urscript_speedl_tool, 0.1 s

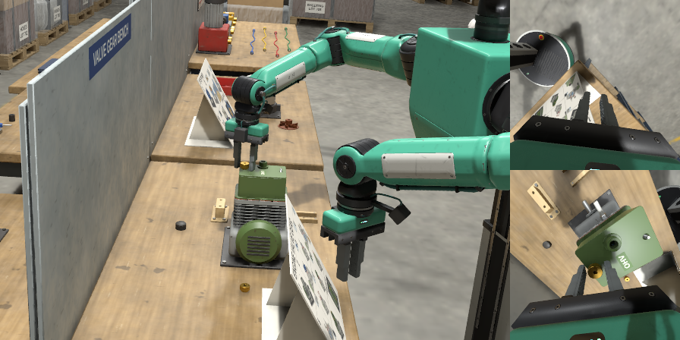R 12 682 1949, 0 100 1, 90 0 -43, 34. L 203 614 1208, 1 100 0, -81 1 -58, 19. Base. Camera 933, 2 34 94, 100 -6 0

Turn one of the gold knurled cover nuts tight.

speedl(in_tool([-0.003, 0.001, -0.003, -0.03, -0.01, -0.08]), a=5) # right
rq_move(175) # right
speedl(in_tool([0.000, 0.000, 0.000, 0.00, 0.00, 0.00]), a=5) # left
rq_move(211) # left
set_base([0.000, 0.000, 0.00])
